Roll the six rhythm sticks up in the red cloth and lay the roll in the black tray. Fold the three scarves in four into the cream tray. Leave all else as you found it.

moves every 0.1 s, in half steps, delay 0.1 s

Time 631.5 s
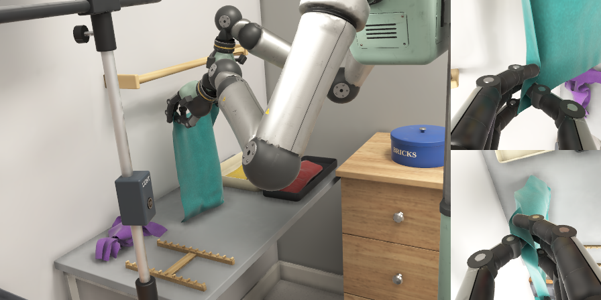C518 R491576612476596513572526436000t500496644i523494643m500510650r477499645e578569589 L465576572441552562536585462000t500505644i523506644m500491650r477504644e516570450

R532514479 L531512477495500494500
R532514479500500503500 L532514479495500494500
R532516479 L532516479493500495500
R531520480 L531518480493500495500
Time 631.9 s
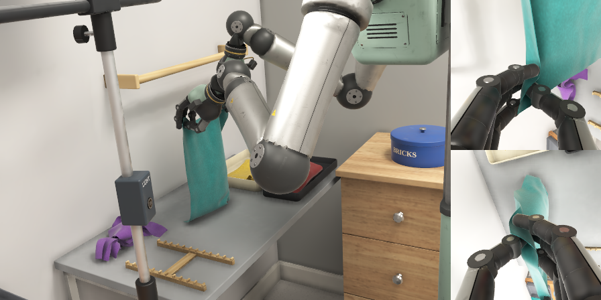C518 R497580607474596513571528436000t500496644i523494643m500510650r477500645e586574587 L471580567444557560540582459000t500505644i523506644m500491650r477504644e519570446

R530522482 L529520484495500497500
R529522484 L529524484495498497500
R526524484 L527524482495498497500
R526524484 L526524484493500495500
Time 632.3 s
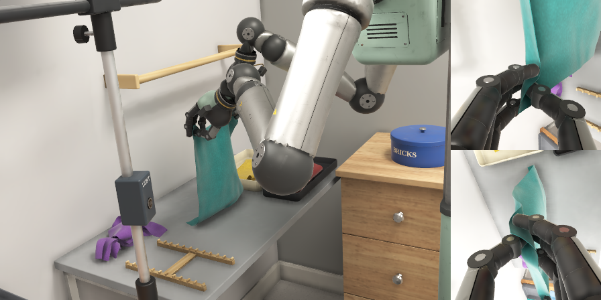C518 R504585602474596513571528436000t500496644i523494643m500510650r477500645e595578585 L478585562445562557543579455000t500505644i523506644m500491650r477504644e519568441

R528524485 L528524485495500494500
R528526485498502499500 L528524485496498495500
R528526485 L529526484495498497500
R526526484 L526526484495500497500
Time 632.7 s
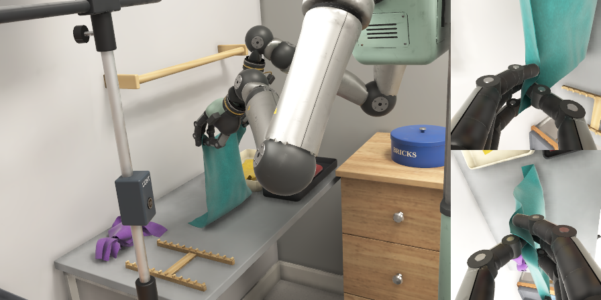C518 R509591599475596513571528435000t500496644i523494643m500510650r477500645e601579584 L483590559447565554546576453000t500505644i523506644m500491650r477504644e520567440

R526526484 L525524486493500495500e496494492
R526526484500498497500 L526524484493498495500e495496497
R525528486 L526526484495498494500e501500498
R524530487500500497500 L525530488493498493500e508504499
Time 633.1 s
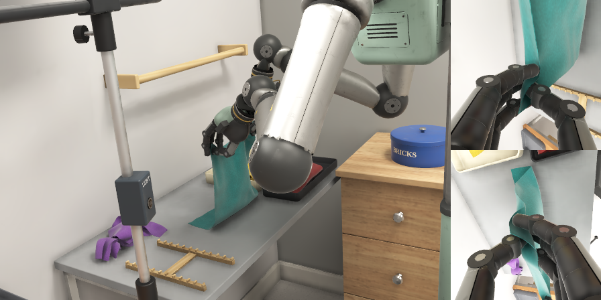C518 R515597595476596513572526436000t500496644i523494643m500510650r477500645e610581583 L489597555450570551549571450000t500505644i523506644m500491650r477504644e518566437

R524528487500498497500 L524530487491498491500
R524530487498498496500 L524528487491498491500
R522530486 L524528487493498493500
R522530486500498497500 L521530488492498494500
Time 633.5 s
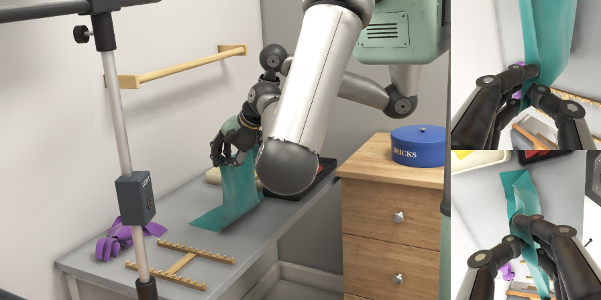C518 R519603592478597512573524436000t500496644i523494643m500510650r477500645e614582582 L493603553453575546554566447000t500505644i523506644m500491650r477504644e521567437

R522528489498498496500 L521530488492498494500
R522530486498498496500 L524530487491498491500
R521530488 L524528487491498491500
R520524489500498497500e519500501 L520522489495500494500
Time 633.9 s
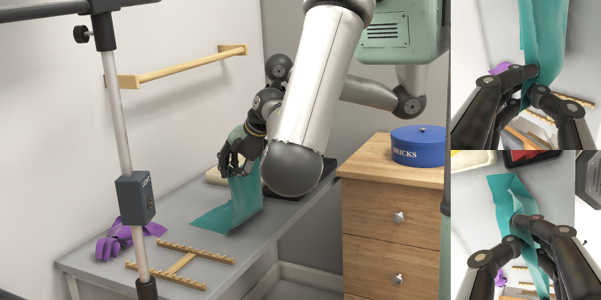C518 R523610589480597511574522437000t500496644i523494643m500510650r477500645e620582580 L497610550457580541558560444000t500505644i523506644m500491650r477504644e523568437

R515516493e512500501 L513516492495500497500
R508508496498500499500e506502499 L508508496
hold
hold
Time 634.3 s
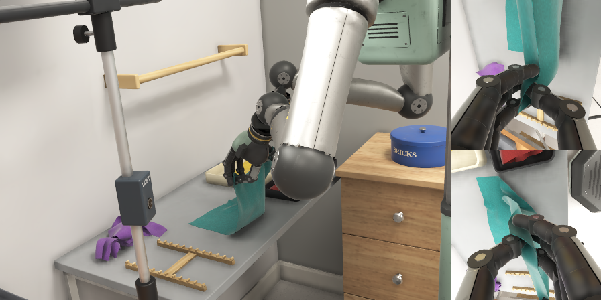C518 R526614587482598510575520437000t500496644i523494643m500510650r477500645e623582581 L500614548459583538560556443000t500505644i523506644m500491650r477504644e526569437

L503498500
hold
hold
hold
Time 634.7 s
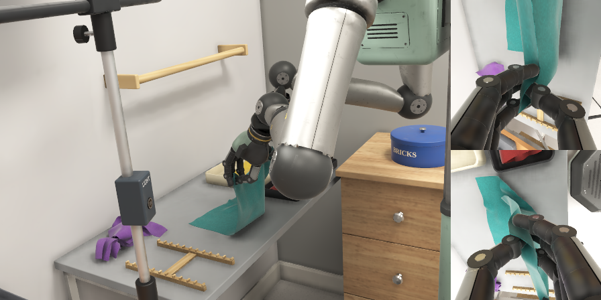C518 R526614587482598510575520437000t500496644i523494643m500510650r477500645e623582581 L500614548459583538560556443000t500505644i523506644m500491650r477504644e526569437

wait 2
R510502497 L507502497
R517508493500500503500 L513506495500500497500
R527512490502502504500 L520512492
R532514489 L529516491497500498500
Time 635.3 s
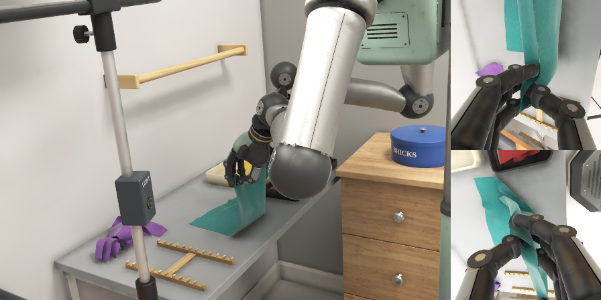C518 R528616586481598510575521437000t500496644i523494643m500510650r477500645e627582582 L502615547461584538561555443000t500505644i523506644m500491650r477504644e526569436

R534518487502502504500 L529516491497500498500
R532518486502502504500 L527516490497500498500
R535518485503502502500 L529516491497500498500
R532516486502502504500 L527516490497500498500
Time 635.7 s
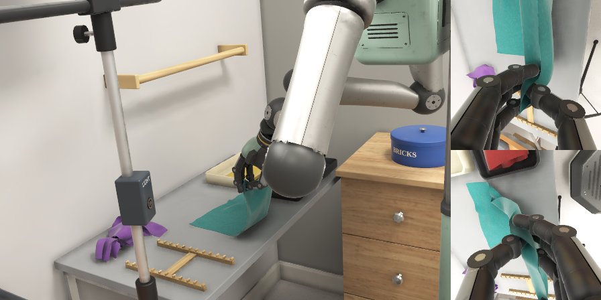C518 R534619584479597512573524436000t500496644i523494643m500510650r477500645e634581585 L507619545462585536561553441000t500505644i523506644m500491650r477504644e522567437

R532518486502502504500 L528518488497500498500
R532518483502502504500 L527518490497500498500
R532518483504502505500 L528520488498500496500
R529520484504500505500 L528518488498498496500e489496505
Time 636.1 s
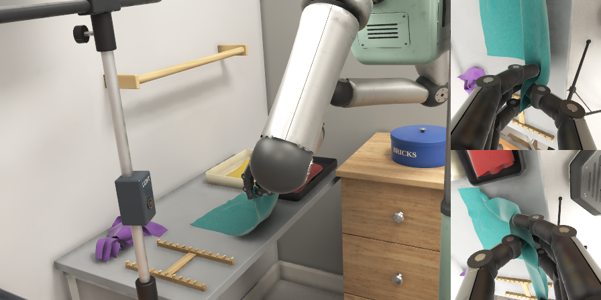C518 R541623581477596515572527436000t500496644i523494643m500510650r477500645e641577593 L512623543463586534562550440000t500504644i523506644m500491650r477504644e518566438

R529520484504500505500 L529520486497498498500e480494511
R529522479504500505500 L528520485497500498500
R527522480504500505500 L528522485497500498500
R528520478504500505500 L526520484
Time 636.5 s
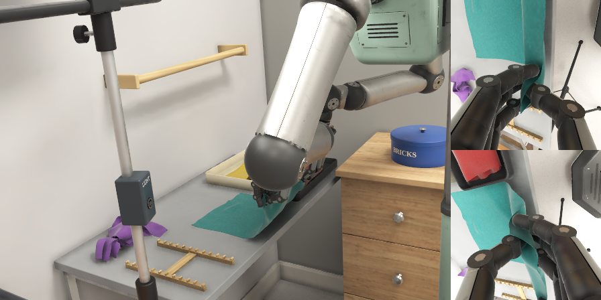C518 R547628577473594518570532437000t500496644i523494643m500510650r477499645e641571610 L518627540465588533564548440000t500504644i523506644m500491650r477504644e516565439

R529520476504498505500 L526520484498498499500
R531522477502498504500 L528520485498498496500
R531524477502500504500 L528522485
R533524477503500502500 L526520484497500498500
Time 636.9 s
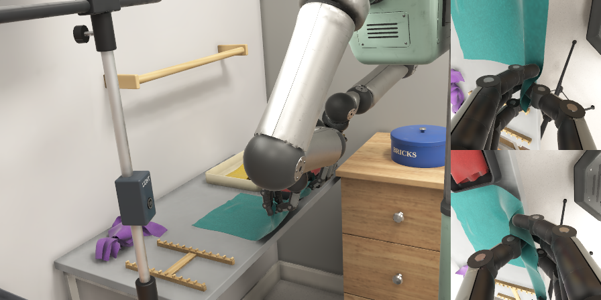C518 R554633573469593522568538438000t500496644i523494643m500510650r477499644e624560630 L524633537467589531566545440000t500504644i523506644m500490650r477504644e517566440

R527518482503500502500 L521516488
R521512488502498501500 L516510492
R512506494 L509506494
R508502496
